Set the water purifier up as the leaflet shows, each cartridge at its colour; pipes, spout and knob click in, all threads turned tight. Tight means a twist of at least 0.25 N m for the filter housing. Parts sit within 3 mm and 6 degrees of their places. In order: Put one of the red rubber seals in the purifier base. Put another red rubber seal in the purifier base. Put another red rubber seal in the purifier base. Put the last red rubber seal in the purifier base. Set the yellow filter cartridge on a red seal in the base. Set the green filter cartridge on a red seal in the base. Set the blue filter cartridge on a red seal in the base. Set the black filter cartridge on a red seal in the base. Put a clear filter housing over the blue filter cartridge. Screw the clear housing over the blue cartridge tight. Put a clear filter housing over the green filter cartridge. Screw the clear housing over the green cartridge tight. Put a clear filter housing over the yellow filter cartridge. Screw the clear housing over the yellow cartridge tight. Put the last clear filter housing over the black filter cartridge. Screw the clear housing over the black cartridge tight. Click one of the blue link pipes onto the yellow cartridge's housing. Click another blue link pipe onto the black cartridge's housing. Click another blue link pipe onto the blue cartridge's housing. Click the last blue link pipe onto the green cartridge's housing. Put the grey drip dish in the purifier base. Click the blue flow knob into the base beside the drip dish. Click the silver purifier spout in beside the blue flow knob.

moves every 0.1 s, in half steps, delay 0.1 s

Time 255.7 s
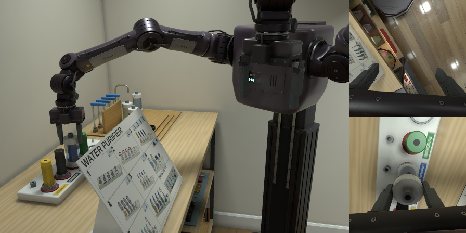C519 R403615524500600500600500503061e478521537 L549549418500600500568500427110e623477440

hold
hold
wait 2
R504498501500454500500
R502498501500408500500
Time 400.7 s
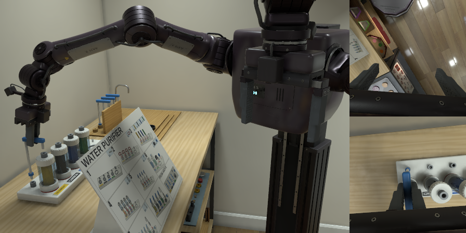C519 R386599487480598504523501597013e476512490 L542549377500600500568500427110e616478399

hold
hold
hold
R503498503
hold
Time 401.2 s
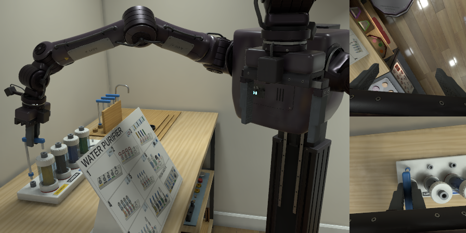C519 R386600487480598504523501597013e476512490 L542549377500600500568500427110e616478399

hold
hold
R504500501502500499500
R504504501
R504506499
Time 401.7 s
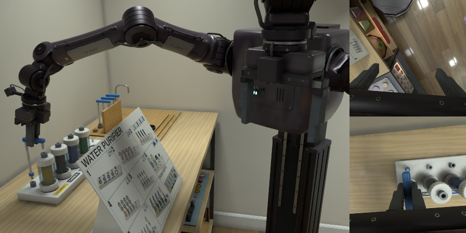C519 R386600487480598505523500597013e476512490 L542549377500600500568500427110e616478399

R504508499
R502508501
R502508501
R504508501
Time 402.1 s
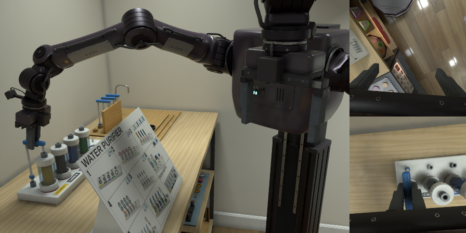C519 R386602487480598505523500597013e476513490 L542549377500600500568500427110e616478399

R504510501
R504512501
R502510501
R502508501
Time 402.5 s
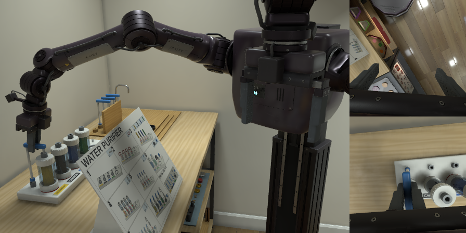C519 R386605487480598505523500597013e475515490 L542549377500600500568500427110e616478399

R504508501
R504510501
R502516501
R502520501
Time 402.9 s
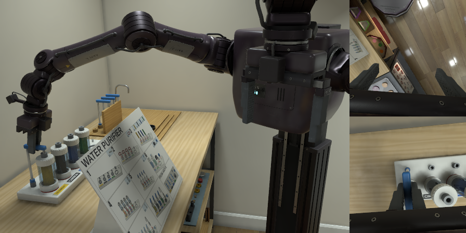C519 R386606487479598505523500597013e475515489 L542549377500600500568500427110e616478399

R502524501
R502530501e494526495
R499500502500500500500e498504501
R501500502e499496504
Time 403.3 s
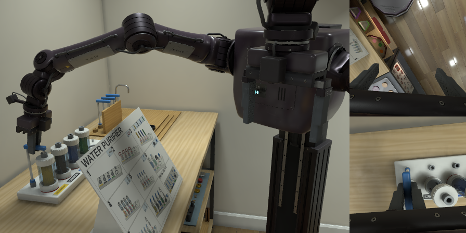C519 R386606487479598505523500597013e475516490 L542549377500600500568500427110e615478398

hold
hold
hold
hold
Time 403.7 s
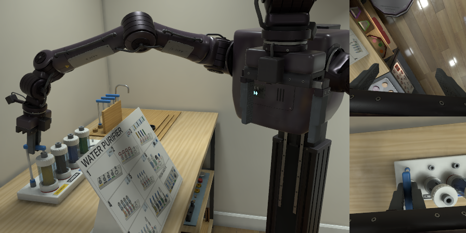C519 R386606487480598505523499597013e475516490 L542549377500600500568500427110e615478399

R504498501498500501500
R504494501
hold
hold
hold
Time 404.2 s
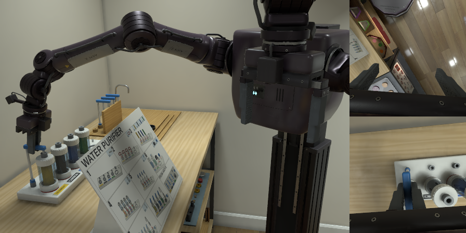C519 R386606487480598505523500597013e475515489 L542549377500600500568500427110e616478399

R504494501500500500519
hold
hold
hold
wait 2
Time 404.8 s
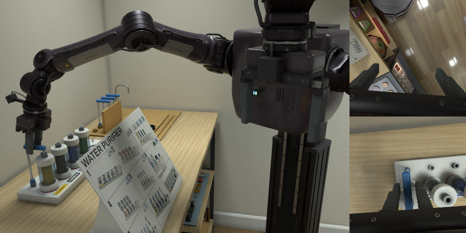C519 R386605487479598505523500597032e476515489 L542549377500600500568500427110e616478399

R502488499
R502468499
R505446509
R510434526
